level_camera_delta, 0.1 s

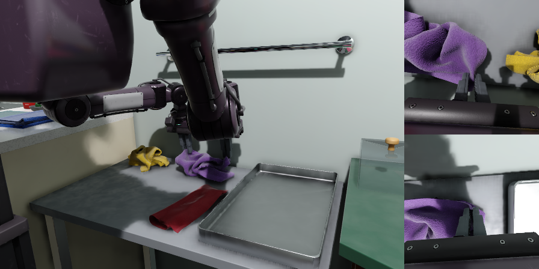R 71 312 954, 9 98 18, 89 0 -45, 5. L -67 313 1030, 9 98 18, -90 0 44, 10. Base. Camera 1104, -1 25 97, 100 4 0

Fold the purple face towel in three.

R494480487505499498501 L491480485504500498498 B500500500
